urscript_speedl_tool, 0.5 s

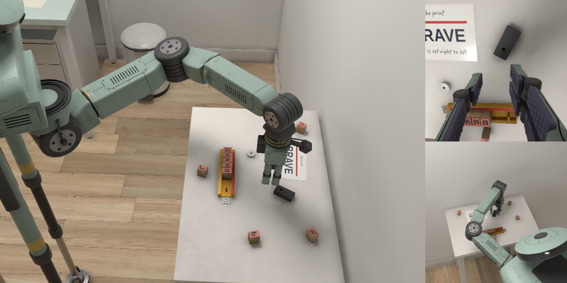R 161 970 818, 0 99 12, -12 12 -99, 38. Base. Camera 1052, 0 72 69, 100 0 0

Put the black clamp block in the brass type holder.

speedl(in_tool([0.075, 0.014, 0.038, -0.19, 0.06, 0.79]), a=5)
rq_move(173)
set_base([0.000, 0.000, 0.000])
